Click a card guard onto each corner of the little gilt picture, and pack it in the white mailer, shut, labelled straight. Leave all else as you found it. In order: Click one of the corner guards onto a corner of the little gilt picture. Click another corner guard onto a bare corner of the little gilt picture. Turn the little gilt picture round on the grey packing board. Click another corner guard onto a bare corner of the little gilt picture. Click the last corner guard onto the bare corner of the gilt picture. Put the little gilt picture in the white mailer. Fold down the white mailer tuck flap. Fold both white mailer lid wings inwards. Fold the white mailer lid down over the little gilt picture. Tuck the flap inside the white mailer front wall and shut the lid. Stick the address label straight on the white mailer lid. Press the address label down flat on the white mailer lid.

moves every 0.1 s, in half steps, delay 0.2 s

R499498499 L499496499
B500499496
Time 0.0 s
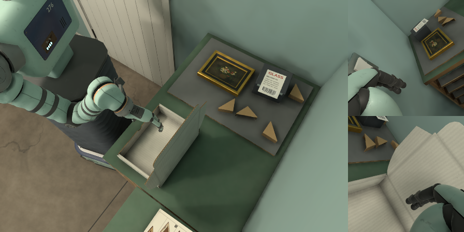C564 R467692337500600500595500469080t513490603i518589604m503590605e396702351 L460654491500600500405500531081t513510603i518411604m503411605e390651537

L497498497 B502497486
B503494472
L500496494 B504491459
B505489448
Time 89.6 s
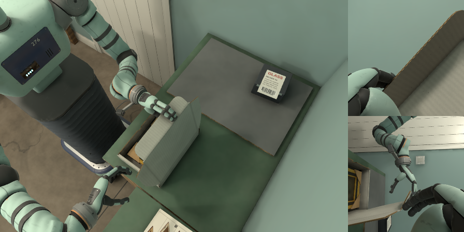C564 R459670281568570521501470595058t513504605i518574605m504574605e372664284 L483676336571549449460587529056t513496605i518427606m504427605e437716428

L529480556528564468500i499502500m500496500e623384669
L548492552533572466500i499500500m500495500
L553496546533574466500i500499500
L557494542532572467500i500499500
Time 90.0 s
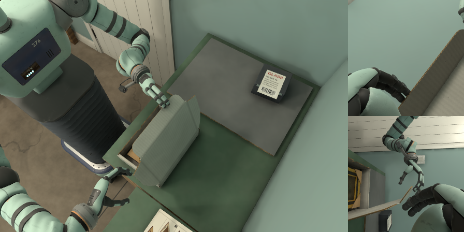C564 R459669281568571521502470595058t513504605i518574605m504574605e372665284 L485670346557547433493584554054t513496605i518431606m504428605e460692461

L567490543529570467500i500499500e539280523
L577486544529570467500e524346473
L576492540535570467500i501500500
L577498530536566465500i501500500
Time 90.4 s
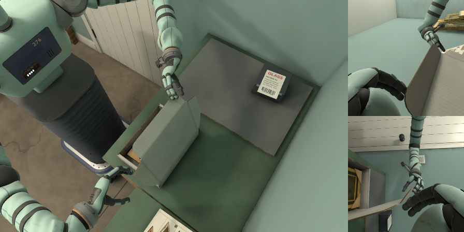C564 R459669281568571521502470595058t513504605i518574605m504574605e372664284 L498669354530552420546565560057t513496605i517427605m504426605e470650468

L565496522531558471500i500499500
L547494515522544480500i500498500
L534492508517534483500
L517492503511520489500
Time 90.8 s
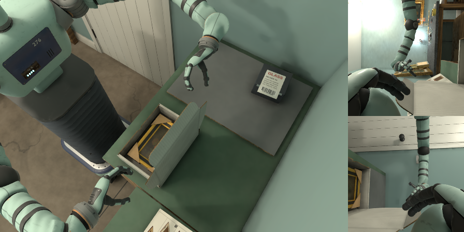C564 R460670281568571521502470595058t513504605i518574605m504574605e372665284 L513670361507566425583538541057t513496605i518427605m504426605e475643444

hold
hold
hold
hold
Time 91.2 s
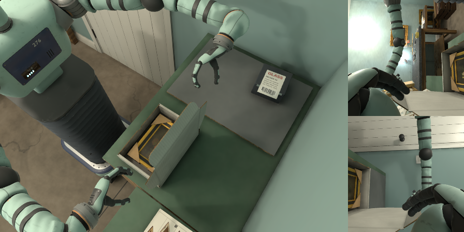C564 R459670281568571521502470595058t513504605i518574605m504574605e372665284 L517669362502571429590530533057t513496605i518426605m504426605e474643432

hold
R496498499
R494498497 L490498499
L489498500
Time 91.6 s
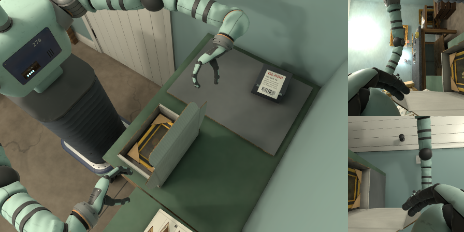C564 R459670281568571521502470595058t513504605i518574605m504574605e372665284 L517669362502571429590530533057t513496605i518426605m504426605e474643432

hold
hold
hold
R516522515497504497500 L488522478497496497500
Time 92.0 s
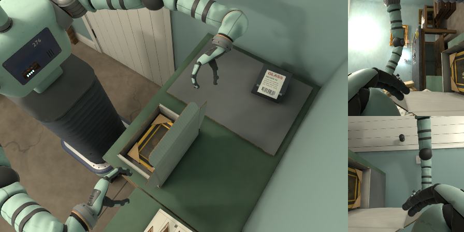C564 R459670280568571521502470595058t513504605i518574605m504574605e372665284 L517670361503571429590530533057t513496605i518426605m504426605e474643433

R534548528496510496500 L482548455496492496500
R549556528 L488556444
R554552525500504497500 L492554439500496497500
R549538530499508499500 L485538444501490499500
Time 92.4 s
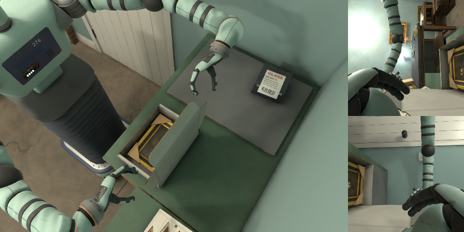C564 R465677284570570517505472596058t513504605i518574605m504574605e375669287 L515677355506569428589529535057t513496605i518426605m504426605e474648430

R536520538500516500500 L475518454500484500500
R515504531500524500500 L473504476499476499500
R496498521499532499500 L476496496499468499500
R490496516499536499500 L479494505499464499500
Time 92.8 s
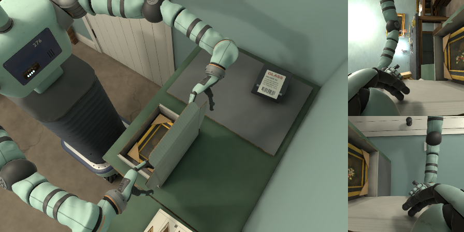C564 R475685290571570511513472595058t513504605i518574605m504574605e377675291 L513685343513570429586528543058t513496605i518426605m504426605e475650433

R490496513499536499500 L482494505499464499500
R493498513500534500500 L483496503500464500500
R493498516501534499500t501504500i500498500m499499500e470514491 L480496500500464500500
R492498526500536500500t502509500i500496500m499497500e474512492 L473496496499464499500t502497500m499500501
